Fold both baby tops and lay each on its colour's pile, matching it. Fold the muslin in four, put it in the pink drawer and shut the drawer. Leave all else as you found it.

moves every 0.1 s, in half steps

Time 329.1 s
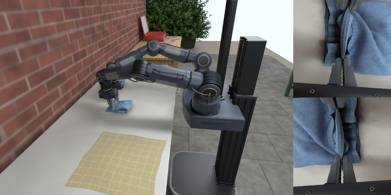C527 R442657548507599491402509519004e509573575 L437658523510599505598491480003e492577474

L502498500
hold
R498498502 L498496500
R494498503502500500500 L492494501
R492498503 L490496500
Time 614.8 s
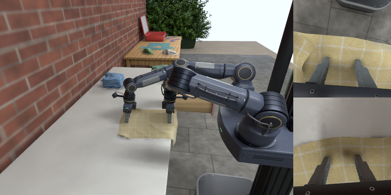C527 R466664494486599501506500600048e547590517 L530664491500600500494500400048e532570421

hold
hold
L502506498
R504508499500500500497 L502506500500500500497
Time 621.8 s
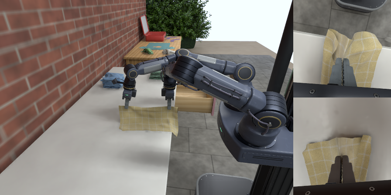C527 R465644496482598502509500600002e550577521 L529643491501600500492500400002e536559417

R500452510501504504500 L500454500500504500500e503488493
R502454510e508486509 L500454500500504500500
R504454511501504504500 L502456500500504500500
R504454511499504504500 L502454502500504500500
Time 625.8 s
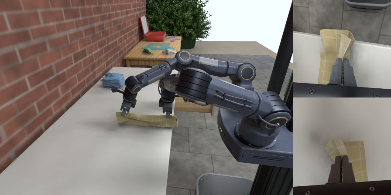C527 R462646482468590530515474595002e547576504 L525646471504597526484526405002e535559386

R498528468511500502500 L498528468510500498500
R496528468511498504500 L496528468510500498500e499532453
R496526468511498504500 L496528468510500498500e500532451
R496526468509498504500 L497526466510500498500
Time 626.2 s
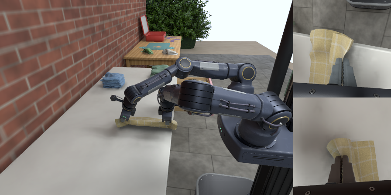C527 R461653474466587537515466593002e546582494 L524653464505594533485533407002e535565376

R497524466509498504500 L495526466508500498500
R497524466509498504500 L495524466508500498500
R497522466511498504500 L495524466508500498500
R496518468509498502500 L496520468508500500500
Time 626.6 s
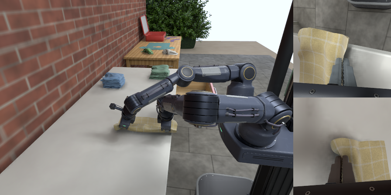C527 R460658467464583542515460591002e547590483 L523658457506592538485539409002e537569367

R496516470507498503500 L496516470506500499500
R498510478505500503500 L498510478504500499500
R501506485504500501500 L499506486504500499500
L501502494
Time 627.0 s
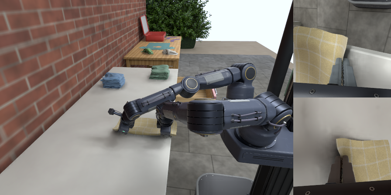C527 R459661463463581545515458589002e551600470 L522660452507591542485542411002e539572361

hold
L502498502
hold
R504498501
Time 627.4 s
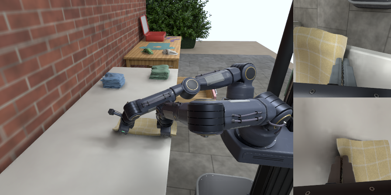C527 R459660463463581545515457589002e551601469 L522660452507591542485542411002e539573361

hold
L502498502
hold
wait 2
R505498503500500500518 L502498502500500500518
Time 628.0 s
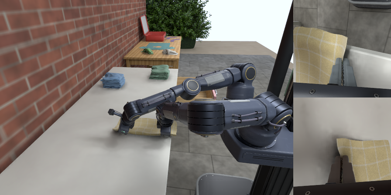C527 R459660462463581545515457589002e552602468 L522660452507591542485542411002e539573361

hold
hold
hold
hold
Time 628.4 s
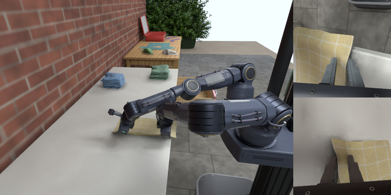C527 R459661462463581545515457589020e552602468 L522660452507591542485542411020e539573361

hold
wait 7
R509484492 L501484496
R515470483 L500468488
R525454481498498500500 L498452480498498500500
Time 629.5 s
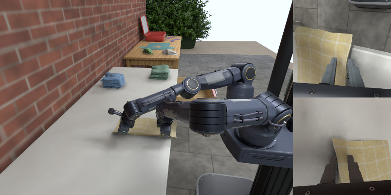C527 R459659461463581545515457589020e551598469 L522658451507591542485542411020e541571359

R533446489496498499500 L497446476496496499500
R533448512489494496500e483416581 L500454478493492497500
R531456535485490495500e489422606 L500464482493486495500
R529464555485490495500 L502472487493486495500
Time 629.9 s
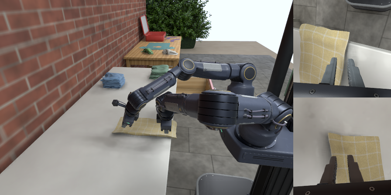C527 R466648462462584538510463592020e547579487 L521648446506592539492539408020e545563357

R527472556489492494500 L502478489493488497500
R517484533 L503488493496492499500
R507494513498498498500
hold
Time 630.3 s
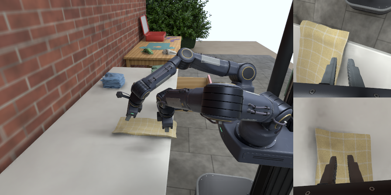C527 R469644469463587532505467594020e548571500 L521645444505593536498536407020e547559357

hold
hold
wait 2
R503498504
hold
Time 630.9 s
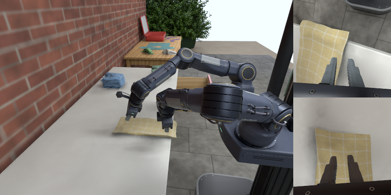C527 R469644470463587532505467594020e548571500 L521645444505593536498536407020e547559357

hold
hold
R509492525494498499535 L504494497495496497535
R518484549489494496500 L505488493493490495500
R525478566489492494500 L505486493493488495500
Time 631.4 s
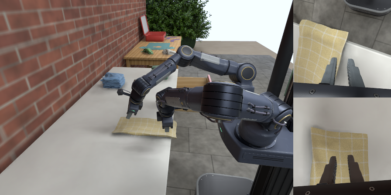C527 R470643475464589528503471596028e550568507 L521644443506594534502534406020e547558358

R531482561489492496500e523476583 L507488495493486497500
R535484554491486496500e527478582 L505490495494482499500
R541484551495480497500 L505490497494476501500
R548484546500472498500 L506490499495472505500e512470510
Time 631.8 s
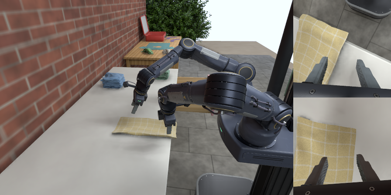C527 R476640485464591520494476597055e555562524 L522642442503595531512530405055e549553359

R555488540504468499500 L506490499496470509500
R560490535504468499500 L506492499498470509500
R564490532504470499500 L506492501498468509500
R566490526506470499500e547474550 L506494501498468509500
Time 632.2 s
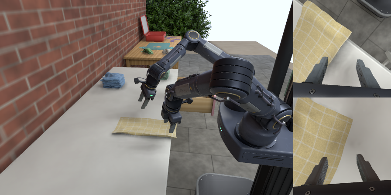C527 R489637494460591513470474592055e565554537 L523640442490596527534529411055e553544363

R567492519506468499500 L508494500498468509500
R565496511506466499500 L510496498498468509500
R559496500506468501500 L510496500498468511500
R554500493511472504500 L508498500502470512500
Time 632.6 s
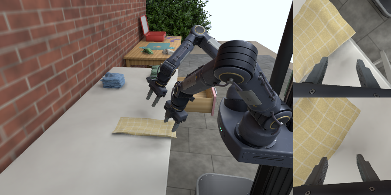C527 R503636497458590507449470581055e575548545 L524640442478595522552531420055e557537370

R553502491514474507500 L509500504507470513500
R551504490516474509500 L511500506509470515500
R549506490516474509500e515486501 L516502509511470514500
R549508488514474509500e511492502 L516504509511470514500
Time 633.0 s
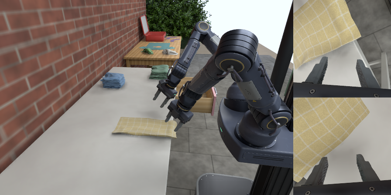C527 R513637495450586508437458565055e579543545 L527640443464591521564541435055e559532376

R551510488514474509500e506492501 L515506511509470515500
R549512488516474509500e502494498 L513504514509470515500
R549514488516474511500 L513506514511470514500
R547516489516474511500 L513508514513472514500
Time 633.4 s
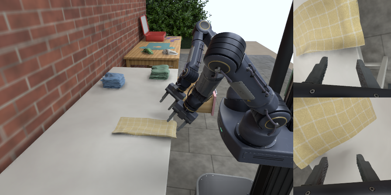C527 R524640493443582507430446547055e580542545 L529642446450585518572552453055e553535382

R546516485518476511500 L513508514513472516500
R543518479521478512500 L513514514515474515500
R542522473521480512500 L511518514518476517500
R535524471519482513500 L509520515517478515500
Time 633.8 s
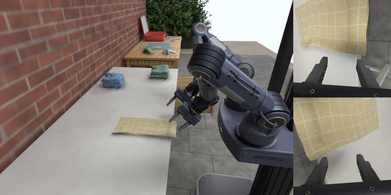C527 R533644489434575508429435526055e573546541 L531645449437576516572565474055e543545391

R529522472516484511500 L509518515515482513500
R524520477512488508500 L508516511510486510500
R517512482507492507500 L505512507507490507500
R510506490505496503500
